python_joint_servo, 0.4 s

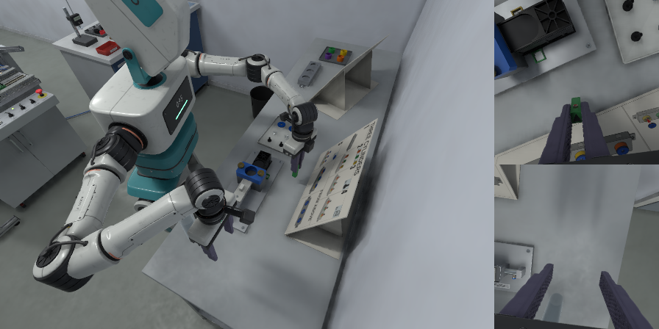R joints 111 75 -91 112 -77 106 54, 380 -371 208, 0 0 -100, -26 -97 0, 72. L joints 91 5 -90 60 -89 91 -156, 551 13 98, 0 0 -100, 51 86 0, 15. Torso joints 380. Base. Camera 534 -619 872, -17 61 -77, 97 22 -4
right.servo_j([1.946, 1.310, -1.592, 1.951, -1.347, 1.847, 0.937])
right.gripper.move(0.072)
left.servo_j([1.594, 0.082, -1.568, 1.040, -1.558, 1.586, -2.714])
left.gripper.move(0.015)
torso.move(0.380)
base.move(0.000, 0.000, 0.000)

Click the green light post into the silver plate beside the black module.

left.servo_j([1.652, 0.219, -1.526, 1.484, -1.504, 1.640, -2.193])
left.gripper.move(0.000)
